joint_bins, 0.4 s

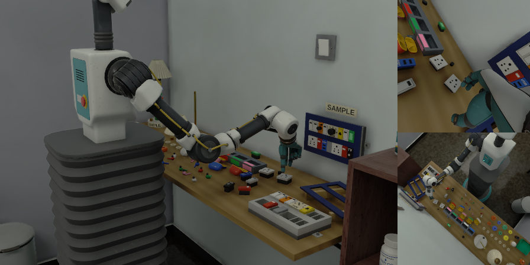R joints 36 13 75 33 -81 -34, 599 -269 97, -1 1 -100, 84 55 0, 62, tips 14 8 125, 24 85 126, 6 85 125, -10 40 66, -21 39 60. Torso joints 437. Base. Camera -540 -1443 682, 51 81 -27, 84 -54 -1

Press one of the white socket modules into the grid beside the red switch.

143 99 87 80 167 162 166 128 128 128 128 128 128 128 128 128 128 128 128 128 128 128 128 128 128 128
